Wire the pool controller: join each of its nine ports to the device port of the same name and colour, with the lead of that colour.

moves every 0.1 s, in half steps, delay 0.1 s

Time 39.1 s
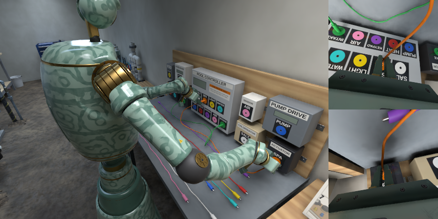C529 R610650386562571533453500588007e515591334 L552625494563571532453501588007e450605498

R496496499500500500508 L498498499500500500508
hold
hold
hold
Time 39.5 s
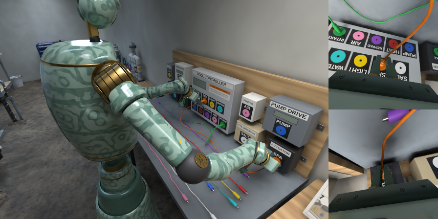C529 R610650386562571533453500588007e515591334 L551625494563571532453501588015e450605497

hold
hold
hold
R491488496500506500509 L491486496500498500509
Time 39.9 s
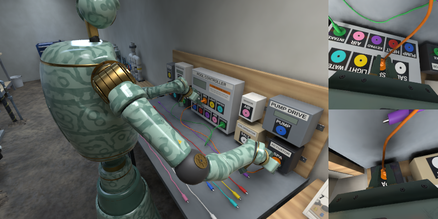C529 R609650386562571533453500588015e514590333 L551625494563571532453501588015e450605497

R474466488500520500500 L473460488500492500500
R462454480500530500500 L452446489500484500496
R462456478500534498500 L433448504500476500500e480522468
R467470481500536498505 L422462525502468500500
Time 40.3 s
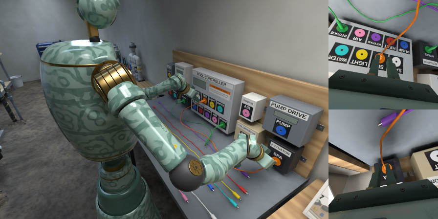C529 R604643383567571524467500594015e510591329 L544617492560571537446501584021e449607494

R470482487498538500500 L415474541502462500500
R471490488498538500500 L413486549500460500500
R471494488500536500500 L416496555500460502500
R471496488500536500500 L422506562502460501500e465518484
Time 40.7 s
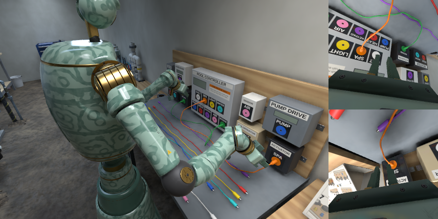C529 R597640380570571505493500600020e505596329 L527612501549571551427502568021e442613487

R471496490500536500500 L428514568502460501500e466514496
R471498492498536499500 L434524575502460501500e468512503
R474500494498538499500 L439532582500460500500e471510509
R476502495500538500500 L446538585500460500500e475508516
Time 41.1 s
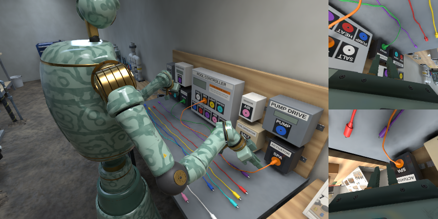C529 R591639378570570487519500598020e501602334 L512616516532571563410501545021e434616485

R479502499500536500500 L450542586502460501500e480504519
R482506502498536500500 L452542585502462501500e484502520
R482508504498536500500 L453542587500462500500e489500523
R485510508500536500500 L453542587500462500500e493496524
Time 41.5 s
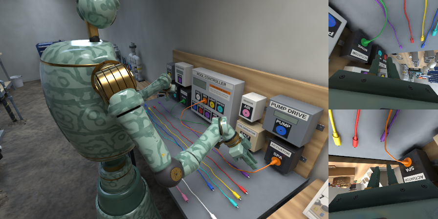C529 R587640378563571469544500590020e498609346 L502625534513571570402501518021e430617489

R488510509500536500500 L455540587500462500500e498494527
R488512511498536500500 L457542586502462500500e504492528
R491514512498536500500 L457544586502462500500e509490531
R493516516500536500500 L458546584500462500500e512486534
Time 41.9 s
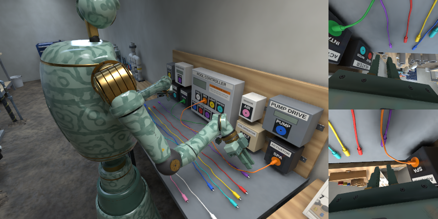C529 R585643380553571453566500575020e498613360 L493635553493571570401501489021e429616494

R496518519500536498500 L458546584500462500500e517482539
R497520521498534499500 L458548584500462502500
R499520523500534500500 L462548583500464500500
R498514519500528500500 L470536565500472500500
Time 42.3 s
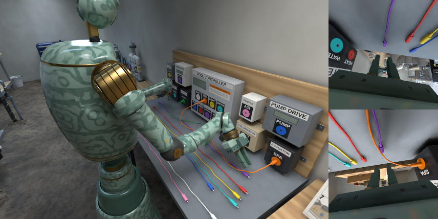C529 R584647384539570441583500555020e501611375 L484645571473571565408500462021e433612502

R498506511 L485518530500486500500
hold
hold
hold
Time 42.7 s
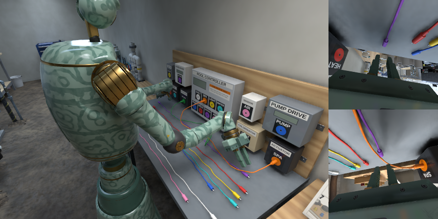C529 R584649386533570437588500547020e504609382 L481649577466571562412500453021e437608507

hold
hold
R500498500 L500498500
hold
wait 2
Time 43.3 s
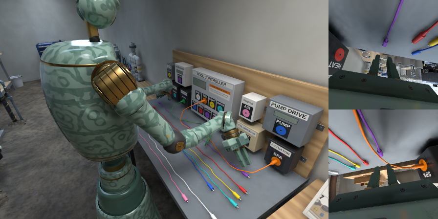C529 R584649386534571438588500547020e504609382 L481649578467571562412500453021e437608507

R508508482 L500510500
R517516467500498500500 L502522500
R515526468 L501528498
R509534479e511496479 L501526498
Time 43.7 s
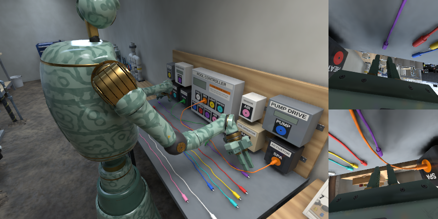C529 R587651382534570438588500548020e505609380 L482652578466571562412500453021e437608507

R504538491e511494487 L502524500500502498500
R500536498 L502522500
R494530508 L500518498
R489522515 L500516500
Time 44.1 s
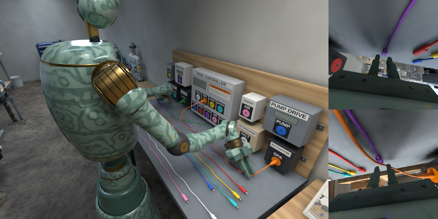C529 R588658380534570438588500548021e507608377 L482657577467571563411500454021e437608508

R486514520 L500514500
R483512523 L500514500
R484512518 L500516498
R485514514 L500514498
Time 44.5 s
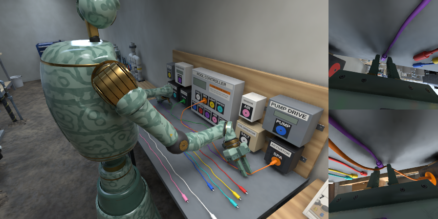C529 R586660384535570438588499548021e507608380 L482660578467571563411500454021e438607508

R488510509 L498508499
L498506499500500500500
hold
R492508502503500503478 L498506499498500500479
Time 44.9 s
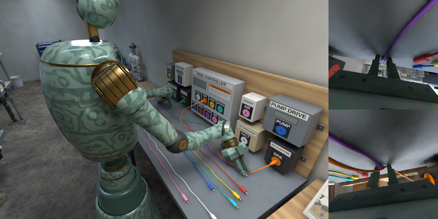C529 R585661385535570438588499548022e506608381 L482661577467570563411501454021e438607508

hold
hold
R488508501
hold
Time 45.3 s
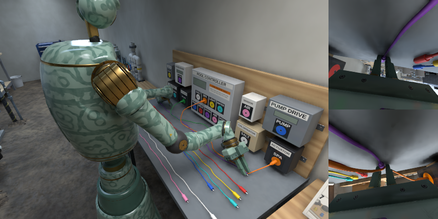C529 R586661385536570438587498549015e506608381 L483661577468570563411501454013e438607508

hold
hold
hold
hold
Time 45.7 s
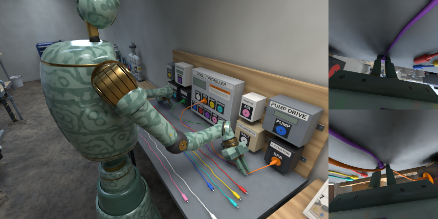C529 R586661385536570438587498549015e506608381 L483661577468570563411501454013e438607508

hold
hold
hold
hold
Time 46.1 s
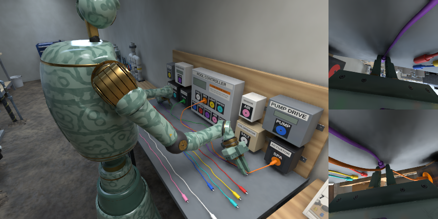C529 R586660385537570438587498549014e506608381 L483661577468571563411501454013e438607508

hold
hold
hold
R488510501501500506500 L498500499498502500500
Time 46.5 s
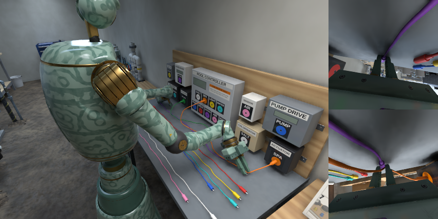C529 R586660385537569438587498549013e506608381 L483661577468571563411501454013e438607508

R483488508501492506500 L502480491498512500500e473512498
R477460518503484505500 L507454484500524500500
R470440532503476503500 L508436480500532500500
R464438546500470502500 L505432478500536500500
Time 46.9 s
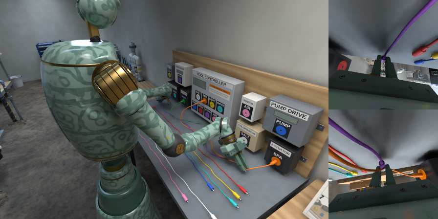C529 R584654388541571442583498556013e503610379 L484655575476571566406501465013e433610507

R454450564500466502500e458522489 L506436480500536502500
R439462580503462503500e455522494 L506438480500536500500
R427464591503460503500e455520500 L502438481500536500500
R438462587502462500500e466514502 L502440481500536500500
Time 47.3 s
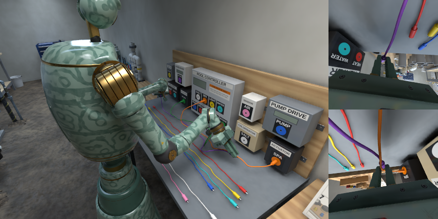C529 R577646399553571453568498573013e494615376 L486643571491571570401500488013e423614506

R450470586502462500500e474508502 L508444480498538500500e457498518
R453474587502460500500e480506503 L509444477498538500500e460494522
R453474587504460499500e487504505 L505442478500536500500e466492520
R453476589504460499500e494502508 L503442479500536500500e470492521
